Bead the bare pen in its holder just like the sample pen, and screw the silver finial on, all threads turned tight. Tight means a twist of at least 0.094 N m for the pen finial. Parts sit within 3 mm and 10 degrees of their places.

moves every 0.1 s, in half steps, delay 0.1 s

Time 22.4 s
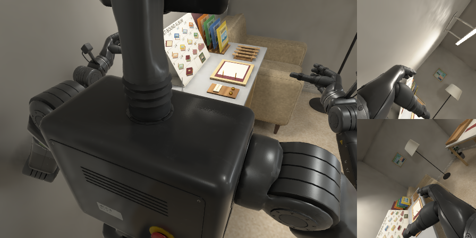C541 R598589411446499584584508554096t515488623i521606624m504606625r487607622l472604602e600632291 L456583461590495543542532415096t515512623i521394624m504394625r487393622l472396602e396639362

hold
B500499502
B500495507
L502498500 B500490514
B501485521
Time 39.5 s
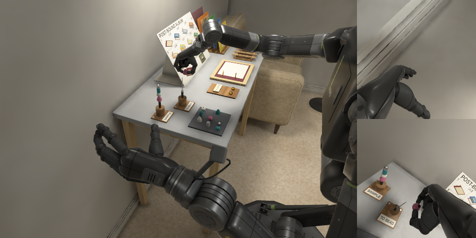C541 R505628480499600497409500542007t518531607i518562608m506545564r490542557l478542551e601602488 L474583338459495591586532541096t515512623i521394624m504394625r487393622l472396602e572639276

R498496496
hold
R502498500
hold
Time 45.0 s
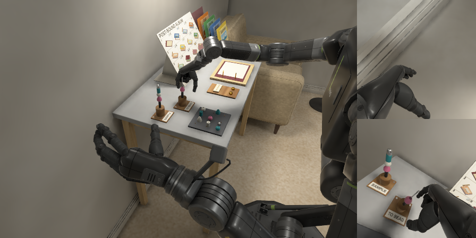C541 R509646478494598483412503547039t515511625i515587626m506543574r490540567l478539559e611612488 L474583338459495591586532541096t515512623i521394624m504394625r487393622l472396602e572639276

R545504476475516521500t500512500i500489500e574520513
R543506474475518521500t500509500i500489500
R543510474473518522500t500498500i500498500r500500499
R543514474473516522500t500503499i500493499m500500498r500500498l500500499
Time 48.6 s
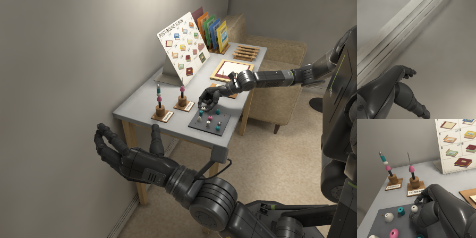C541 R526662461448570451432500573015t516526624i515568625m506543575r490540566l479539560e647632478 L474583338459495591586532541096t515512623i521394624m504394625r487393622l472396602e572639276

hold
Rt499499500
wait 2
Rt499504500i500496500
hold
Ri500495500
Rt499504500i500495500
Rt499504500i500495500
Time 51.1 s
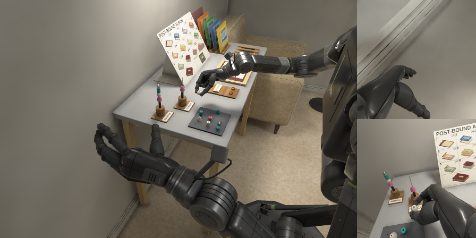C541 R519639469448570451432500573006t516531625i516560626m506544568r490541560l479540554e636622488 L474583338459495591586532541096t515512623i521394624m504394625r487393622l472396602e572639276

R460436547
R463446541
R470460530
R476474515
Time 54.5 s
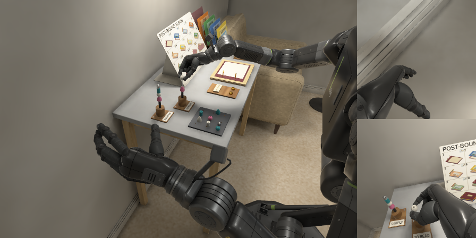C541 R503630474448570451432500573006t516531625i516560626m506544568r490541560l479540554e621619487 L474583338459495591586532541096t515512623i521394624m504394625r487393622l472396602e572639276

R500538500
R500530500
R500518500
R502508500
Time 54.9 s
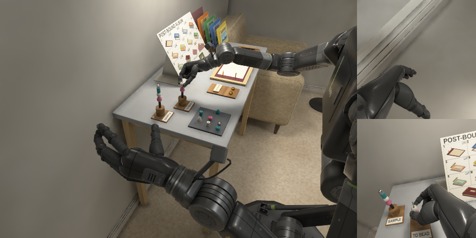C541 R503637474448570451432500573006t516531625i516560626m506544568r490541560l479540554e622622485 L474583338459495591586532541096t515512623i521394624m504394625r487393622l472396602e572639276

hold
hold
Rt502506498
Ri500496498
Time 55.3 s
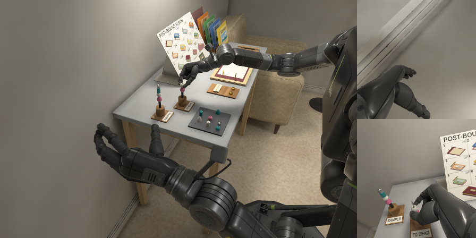C541 R503637474448570451432500573006t516531625i516560626m506544568r490541560l479540554e622622485 L474583338459495591586532541096t515512623i521394624m504394625r487393622l472396602e572639276

Rt501501500i499503500m500500501
Rt499486502i498518502m500500502r500500501l500500501
R500498500t498469502i498527502m500499503r500500502l500500502
Rt499463499i499536498m500500505r500499504l500500502
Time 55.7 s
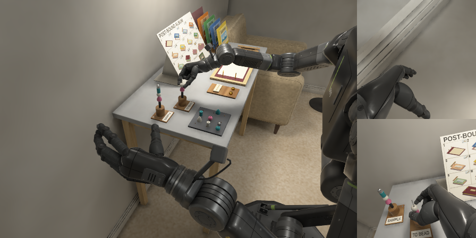C541 R503637474448570451432500573029t516517627i514578628m506543570r490541561l479540555e622622485 L474583338459495591586532541096t515512623i521394624m504394625r487393622l472396602e572639276

Rt500474497i501522497r500499505l500500503
Rt500484496i502516496r500499503l500500502
Rm500500501
Rl500499501
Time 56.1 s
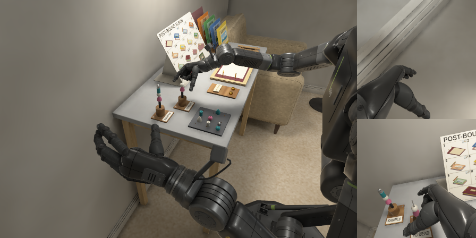C541 R503637474448570451432500573070t515489623i515604624m506544574r490540566l478540558e622622485 L474583338459495591586532541096t515512623i521394624m504394625r487393622l472396602e572639276

hold
hold
Rl501500501
hold
hold
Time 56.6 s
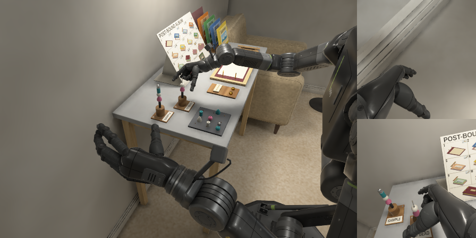C541 R503637474448570451432500573072t516487623i515606624m506543574r490540566l479539560e622622485 L474583338459495591586532541096t515512623i521394624m504394625r487393622l472396602e572639276

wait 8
R511498511t500509502i500490502
R527498521t500515502i500485502
R543500521502496500500t500515499i500484496
R554506509504490498500t500511495i500488491
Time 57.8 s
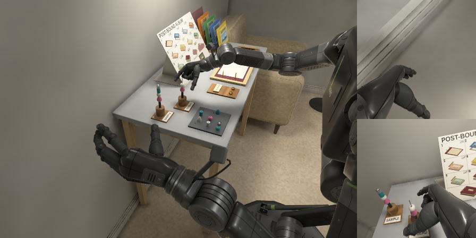C541 R506637476448570451431500573054t516499625i515593626m506543574r490540566l479539560e628620487 L474583338459495591586532541096t515512623i521394624m504394625r487393622l472396602e572639276

R560518484507482495500t499510488i500489484
R563532460509476493500t500511484i501490487
R551542441511474491500t500510487i501490492e535488510
R536548431511474491500t501512493i501490498
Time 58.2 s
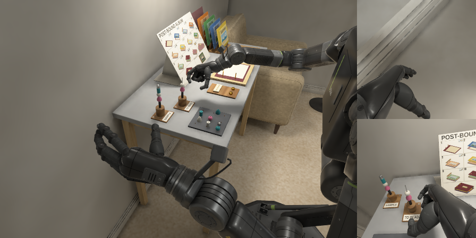C541 R520643471458575449422499562031t516514610i516577609m506543574r490540566l479539560e638618490 L474583338459495591586532541096t515512623i521394624m504394625r487393622l472396602e572639276

R520548433509476491500t501510498i500495500
R508546438507480493500t502509500i501495500
R502534453505486495500t500498500i500499499
R500522470504490498500t500498499i501497498m500500497r500501498l500500498
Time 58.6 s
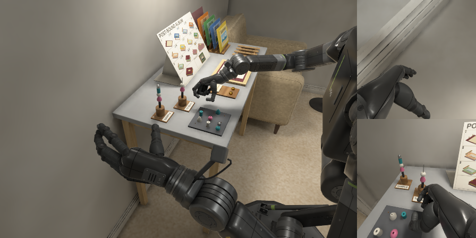C541 R524654457471581448413500549015t517526607i517568608m506543574r490540566l479539560e637621488 L474583338459495591586532541096t515512623i521394624m504394625r487393622l472396602e572639276

R500508486502494498500t499498500i500498500m500500501r500501500l500499500
R501504494t500503500m500500501r500500501l500500501
Rt501504500l500500501
Rt500501500
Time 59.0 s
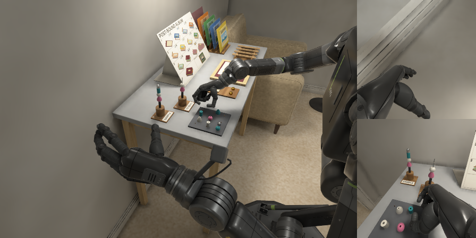C541 R525656454474582449411500545015t517525606i517566608m506543574r490540566l479539560e636621488 L474583338459495591586532541096t515512623i521394624m504394625r487393622l472396602e572639276

Rt500502499i500496499m500500498r500500498l500500498
Rt500499500i500499500m499500500r499500500l501500500
Rt500502499i500498499m500500499r500500499l500500499
Rt501501501i500502501m500500501r500500501l500500501
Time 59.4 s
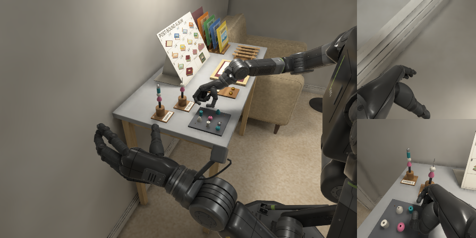C541 R525656454474582449411500546012t517527606i518565607m506543573r490540565l479539559e636621488 L474583338459495591586532541096t515512623i521394624m504394625r487393622l472396602e572639276

R500500500
R495508495502500500500
R492518487
R492524483
R492524485
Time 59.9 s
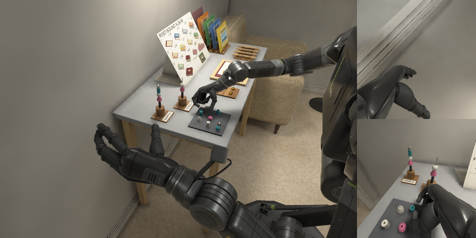C541 R523659452474582449411500545012t518527607i518566608m506543574r490540566l479539560e634624486 L474583338459495591586532541096t515512623i521394624m504394625r487393622l472396602e572639276

R493522489
R495516493
R498512496
R500510498
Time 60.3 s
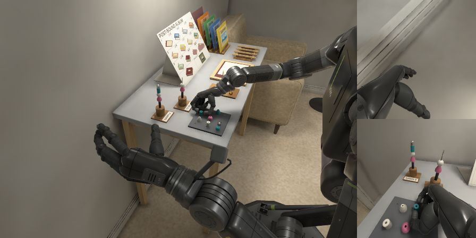C541 R522663450474582449411500546012t518527607i518566608m506543574r490540566l479539560e633626484 L474583338459495591586532541096t515512623i521394624m504394625r487393622l472396602e572639276

R500508500
hold
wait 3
Rt499505500i500495500
hold
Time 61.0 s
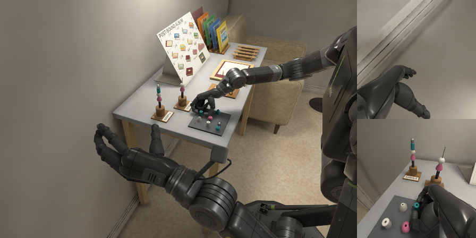C541 R522664450474582449411500546012t518528607i518566608m506543574r490540566l479539560e633626483 L474583338459495591586532541096t515512623i521394624m504394625r487393622l472396602e572639276

Ri501494500
Ri501494500
Rt501501500i501494500
Rt501498499i500499499
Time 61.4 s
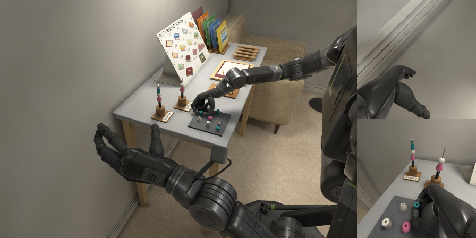C541 R522664450474582449411500546004t517532607i518559609m506543574r490540566l479539560e633626483 L474583338459495591586532541096t515512623i521394624m504394625r487393622l472396602e572639276

Rt500501498i500498498m500500498r500501498l500500498
Rt500502498m500500497r500500497
R500496500t500504499i500497499m500500497r500500497l501500497
R500488500m500500497r500500497
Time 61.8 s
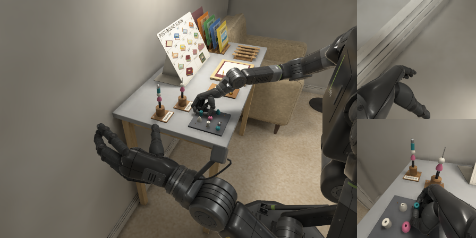C541 R522664450474582449411500546004t517532606i518558608m506543572r490540564l478539558e633626483 L474583338459495591586532541096t515512623i521394624m504394625r487393622l472396602e572639276

R500476500m500500497r500500497l501501498
R500466502i501496498m500500497l500501498
R499454510r500501498
R499442526m500501498l500501498
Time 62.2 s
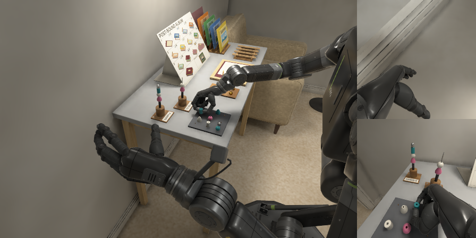C541 R522659450474582449411500546003t517533606i518558608m506543568r490540561l479540555e633624485 L474583338459495591586532541096t515512623i521394624m504394625r487393622l472396602e572639276

R496434547
R492430564
R485430574500500500500
R475432576
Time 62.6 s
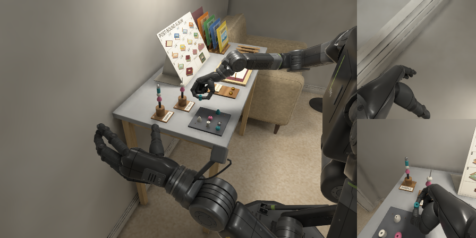C541 R521644461474582449411500546003t517533606i519558608m506544566r490541560l479541553e631616491 L474583338459495591586532541096t515512623i521394624m504394625r487393622l472396602e572639276

R462434569
R449442561
R446450547
R452460536
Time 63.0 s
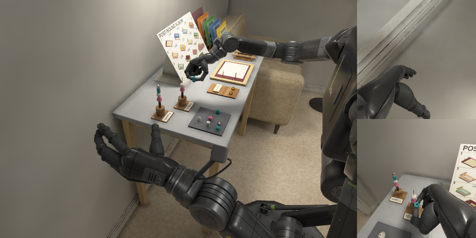C541 R511631476474582449411500546003t517533606i519558608m506544566r490541560l479541553e621610492 L474583338459495591586532541096t515512623i521394624m504394625r487393622l472396602e572639276

R468476516
R480484499
R489492491
R495496493
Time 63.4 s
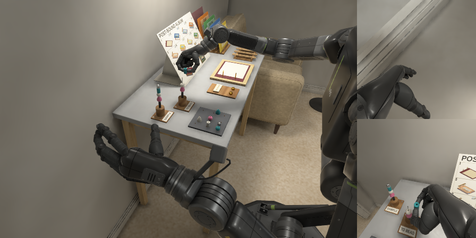C541 R505626478474582449411500545003t517533606i519558608m506544566r490541560l479541553e615608491 L474583338459495591586532541096t515512623i521394624m504394625r487393622l472396602e572639276

hold
hold
hold
hold
R497498490
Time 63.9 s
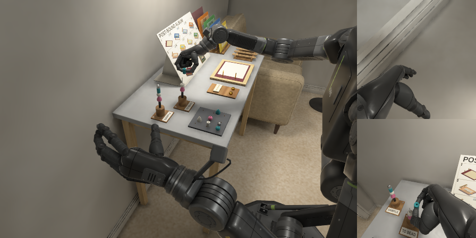C541 R504626477474582449411500546003t517533606i519558608m506544566r490541560l479541553e615608491 L474583338459495591586532541096t515512623i521394624m504394625r487393622l472396602e572639276

R492498481
R489500477
R491502479
R494504487
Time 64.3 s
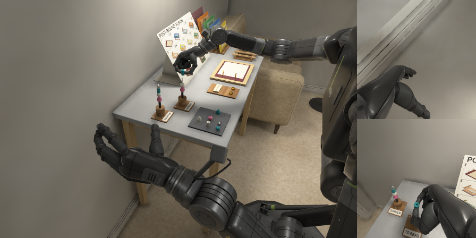C541 R502627473474582449411500546003t517533606i519558608m506544566r490541560l479541553e613609490 L474583338459495591586532541096t515512623i521394624m504394625r487393622l472396602e572639276

R499508494
R502508500
R502508500
R500506500
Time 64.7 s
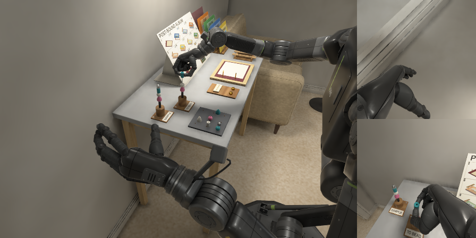C541 R502629472474582449411500546003t517533606i519558608m506544566r490541560l479541553e613610490 L474583338459495591586532541096t515512623i521394624m504394625r487393622l472396602e572639276

R500506500
hold
hold
hold
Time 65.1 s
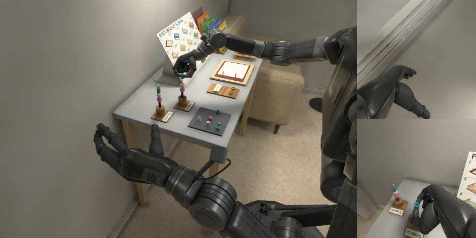C541 R502630472474582449411500546003t517533606i519558608m506544566r490541560l479541553e613610489 L474583338459495591586532541096t515512623i521394624m504394625r487393622l472396602e572639276

R502508500e504498501
R502520500e506502501
R502522502
R502518502
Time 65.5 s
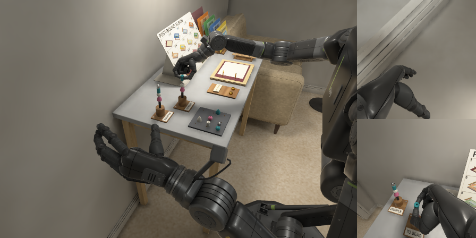C541 R502633472474582449411500546003t517533606i519558608m506544566r490541560l479541553e613611489 L474583338459495591586531541096t515512623i521394624m504394625r487393622l472396602e572639276

R500514500
R500510500t500501500r500501499
R502504500t500501500i500499499r500500499
Rt500499500i500501500r500499500
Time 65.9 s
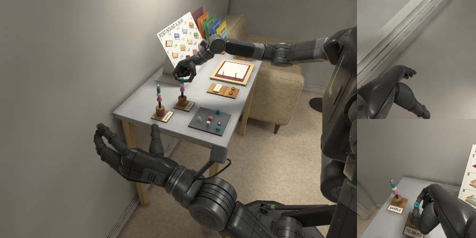C541 R502636472474582449411500546003t517533607i518559608m506544566r490542559l479541553e614612489 L474583338459495591586532541096t515512623i521394624m504394625r487393622l472396602e572639276

Rt500499500i500501500r500500501
Rt500497500i500502500
Rt500497501i500502500
Rt500494501i499507500m500500501r500500501l500500501
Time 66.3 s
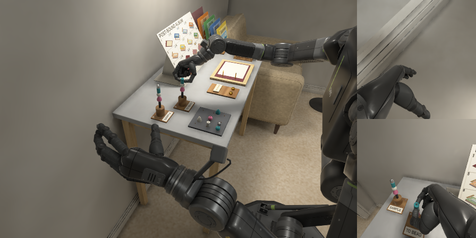C541 R502636472474582449411500546007t517530607i518561609m506544566r491541560l479541553e614612489 L474583338459495591586532541096t515512623i521394624m504394625r487393622l472396602e572639276

Rt500497499i499505499m500499504r500500502l500498503
Rt500499499m500500505r499500503
Rm500500505r499500503l500498503
Rm500500504
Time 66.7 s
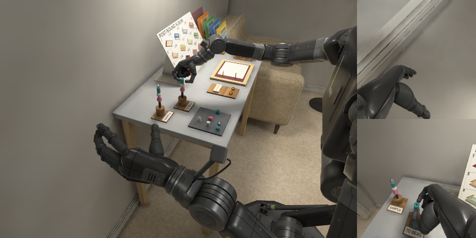C541 R502636472474582449411500546012t517527606i517566608m506544571r490541563l479539557e614612489 L474583338459495591586532541096t515512623i521394624m504394625r487393622l472396602e572639276

Rr500500502l500500502
hold
Rl501500502
Rr500499501
R502498502
R508496515r500499501
R518496528t500502500i500498500
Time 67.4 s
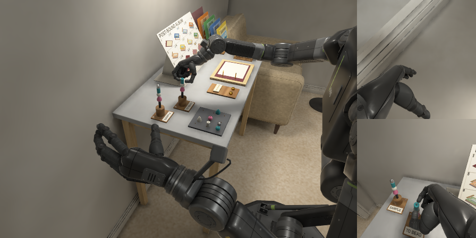C541 R502635473474582449411500546012t517528606i517566608m506544574r490540566l479538560e614612489 L474583338459495591586532541096t515512623i521394624m504394625r487393622l472396602e572639276

R535500524506502497500t500503499i500498499r500500499l500501499
R551506506511504493500t500502500i500499500r500500501l500501500
R565514476517508488500t500501500i500498500r500500499
R572522448520508485500i500500501r500500501
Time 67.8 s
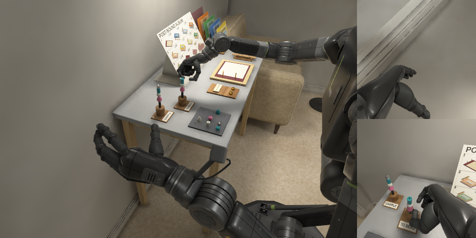C541 R510636476476586455412500548009t517530606i518565607m506544574r490540566l479539559e623611492 L474583338459495591586532541096t515512623i521394624m504394625r487393622l472396602e572639276

R574526434522508485500t500501499i500498499r500500499l500500499
R568528431524510483500t500499500i500501500r500500501l500499500
R561534424524510483500
R554536418524508483500i500501501
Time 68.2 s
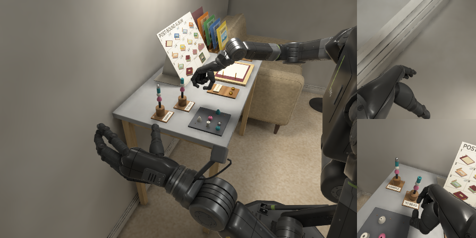C541 R526643463483595473416501554009t517530606i518564607m506544574r490540566l479539559e627614492 L474583338459495591586532541096t515512623i521394624m504394625r487393622l472396602e572639276

R548540415524508483500
R541542414522508483500l500501500
R532538419520508483500e444536459
R527534426518508486500e444532455
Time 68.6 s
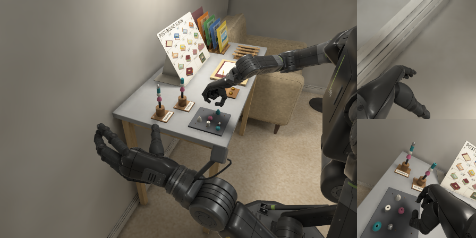C541 R537652446493599490420501560010t517529606i518565608m506544574r490540567l478539560e619622484 L474583338459495591586532541096t515512623i521394624m504394625r487393622l472396602e572639276

R519526445515506490500
R514518464509502493500
R508508485505500495500
R505504495
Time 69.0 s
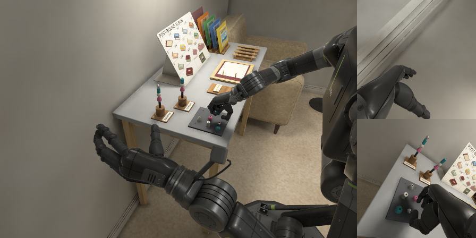C541 R541657435499600500422500563010t517529606i518565608m506544574r490540567l478539560e612626478 L474583338459495591586532541096t515512623i521394624m504394625r487393622l472396602e572639276

hold
hold
hold
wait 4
R500514502
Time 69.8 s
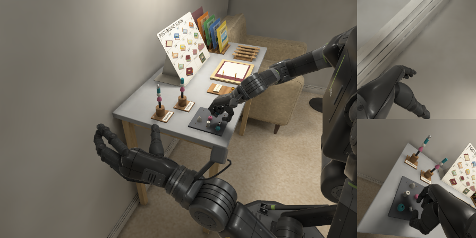C541 R541657435500600500422500563010t517529606i518565608m506544574r490540567l478539560e612626478 L474583338459495591586532541096t515512623i521394624m504394625r487393622l472396602e572639276

R500530502
R500532502
R500524502
R500518502
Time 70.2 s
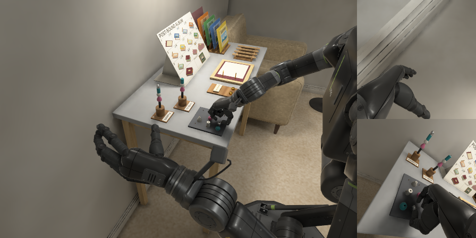C541 R541663435500600500422500563010t517529606i518565608m506544574r490540567l478539560e614628477 L474583338459495591586532541096t515512623i521394624m504394625r487393622l472396602e572639276

R500516502
R500510502
hold
R501504504
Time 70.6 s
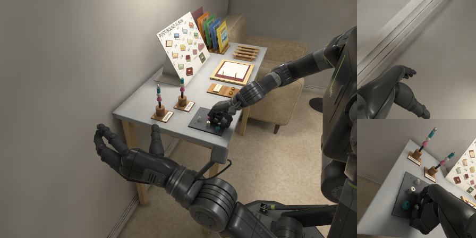C541 R541665435499600500422499562009t517529606i518564608m506544574r490540567l478539560e615628477 L474583338459495591586532541096t515512623i521394624m504394625r487393622l472396602e572639276

hold
Ri499501500
hold
hold
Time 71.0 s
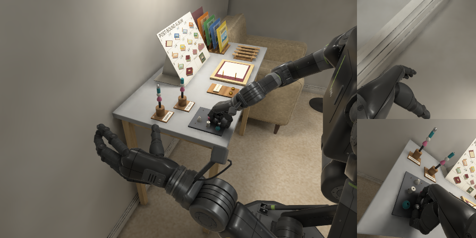C541 R541666435499600501422499562009t517529606i518564608m506544574r490540567l478539560e615629477 L474583338459495591586532541096t515512623i521394624m504394625r487393622l472396602e572639276

hold
hold
Rt500503500i500498500
Rt500505500i500496500
Ri500496500
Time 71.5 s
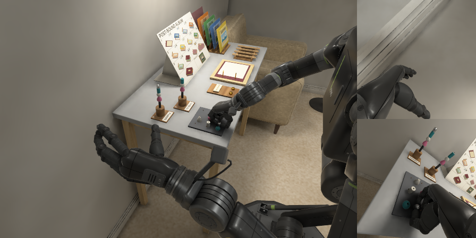C541 R541666435499600501422499562006t517532606i518561607m506544574r490540567l478539560e615629477 L474583338459495591586532541096t515512623i521394624m504394625r487393622l472396602e572639276

Rt500503500i500496500
Rt500498500i500499500
Rt500500499i500498499m500500499r500500499l501500499
Rt501503498i501496498m500500497r500500497l501500497
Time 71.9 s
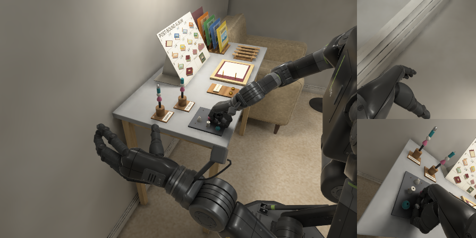C541 R541666435500600500422500563004t517532606i518559608m506544574r490540566l479539559e615628477 L474583338459495591586532541096t515512623i521394624m504394625r487393622l472396602e572639276

Ri501497498
R502498502t501504498i501496498m500500497r500500497l501500497
R502490502t500504499m500500497r500500497
R500482502m500500497r500500497l500500498
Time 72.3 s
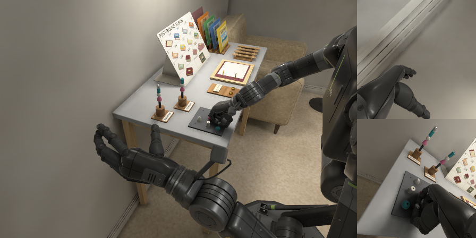C541 R542665435500600500422500563002t518534605i519558607m506544570r490540562l479539556e615628477 L474583338459495591586532541096t515512623i521394624m504394625r487393622l472396602e572639276

R500470502m500500497r500500497l500500498
R498462502t500502499i500497499m500500497r500500497l500500498e485486508
R493458507500492500500t500501500i500498500r500501498l500501498
R485460512500482500500l500501500
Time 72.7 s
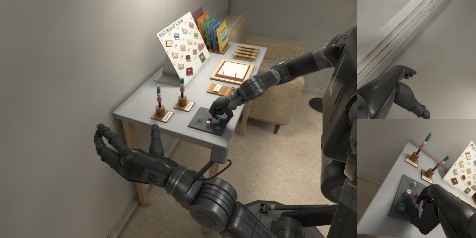C541 R541658436500600500421499561002t518534606i518558608m507544566r490540559l479540553e613625479 L474583338459495591586532541096t515512623i521394624m504394625r487393622l472396602e572639276

R480466519500474500500m500500501r500502500
R475470525500466498500m500500502r500501501
R473472526498464498500
R473474526498464500500
